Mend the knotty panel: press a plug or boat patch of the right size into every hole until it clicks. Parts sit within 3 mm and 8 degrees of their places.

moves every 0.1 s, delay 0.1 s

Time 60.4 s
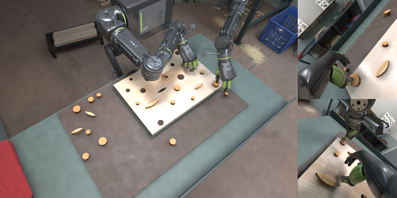C559 R554713426506599492559490420040t515519625i524574625m506574625r490540566l479539559e499662383 L594717400502599490473510596045t512483624i524423626m506423625r490459565l479461559e619662497

R488498450501498501500e454489469 L501513502t504500501
R488498449501498501500e451492473 L501503502
R487498450501498500500e451490478 L501493501500499500500t504500501
R486499451500498500500e450497482 L506489496500497500500t504501501
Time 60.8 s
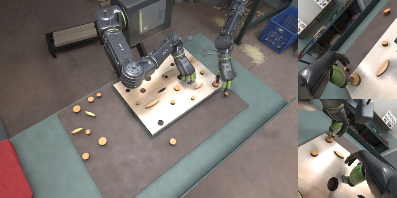C559 R549713404505600494562492422040t515519624i524574625m506574625r490540566l479539559e478657371 L594717400501600492473508596045t516483624i524423626m506423625r490460566l479461559e619661497

R485498452500498500500e451501487 L513489493500496500500t500495500i500506500m500505500
R485497452500498500500 L517492490501494500500
R486499452500498500500 L518500489502493501500t498495500i500507500m500505500
R486499450501499500500 L515505491502493501500t499495500i500505500m500505500
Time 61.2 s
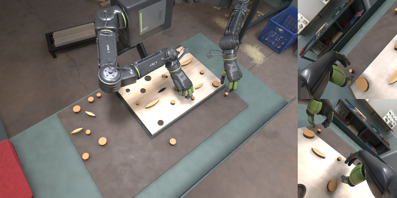C559 R542713382505600494564493424040t515519624i524574625m506574625r490540566l479539559e457657367 L601715396501600494465506593035t515479625i524430626m506428625r490460566l479461559e618660494

R486499451501499500500 L510510494502493501500m500505500
R487499452500498500500 L504511497502495500500t500495499i499504499m500502499
R487499452500498501500e474495501 L501510500501497500500t501486496i499507498m500506498r500500498l500500498
R486499452500498501500e480495502 L500505501500498500500t500499500i500499500m500500501r500500501l500500501
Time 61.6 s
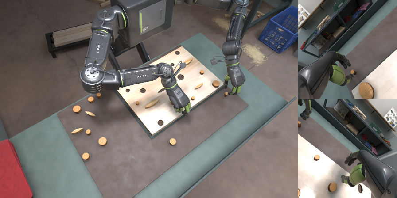C559 R536713358503600496567495426040t515519624i524574625m506574625r490540566l479539559e443655367 L604720394500600497457503590017t516468623i523437624m506435624r490460565l479461558e618662491

R486499453e483497502 Lm500499501r500500501l500500501
R486499451500499500500e486498502
R487500453500498500500e492498501 Li500499500
R489500460500498500500e495500501
